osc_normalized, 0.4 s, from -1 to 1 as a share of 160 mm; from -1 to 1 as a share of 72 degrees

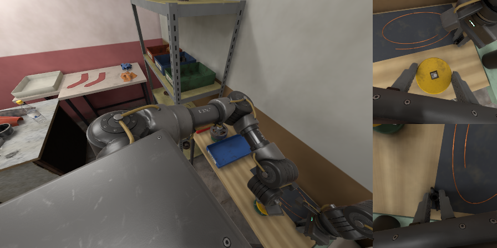R 528 -175 833, 0 0 -100, 97 24 0, 17. L 458 -38 928, 45 -32 -84, -58 -82 0, 69. Base. Camera 94 66 1531, 38 57 -73, 83 -55 0

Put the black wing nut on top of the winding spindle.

[-0.008, 0.013, 0.119, 0.000, 0.000, -0.021, 1.00, -0.005, -0.002, -0.004, 0.000, 0.000, 0.000, -0.61, 0.000, 0.000, 0.000]
